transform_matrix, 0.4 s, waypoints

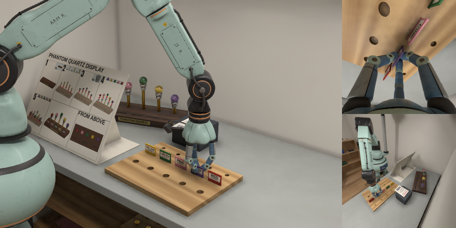R 365 -343 43, 0 -1 -100, 100 -6 0, 6, tips 0 -12 147, 9 6 147, -9 6 147. Base. Camera -584 -999 683, 72 58 -38, 63 -78 1
matrix: 0.058 0.998 -0.003 0.365 0.998 -0.058 -0.006 -0.343 -0.006 -0.003 -1.000 0.043; gripper: 0.006; thumb: 0.000 -0.012 0.147; index: 0.009 0.006 0.147; middle: -0.009 0.006 0.147
base: 0.000 0.000 0.000

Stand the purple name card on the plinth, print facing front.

matrix: 0.053 0.999 -0.002 0.366 0.999 -0.053 -0.006 -0.343 -0.007 -0.002 -1.000 0.074; gripper: 0.000; thumb: 0.000 0.002 0.140; index: -0.006 -0.003 0.136; middle: 0.007 -0.004 0.136
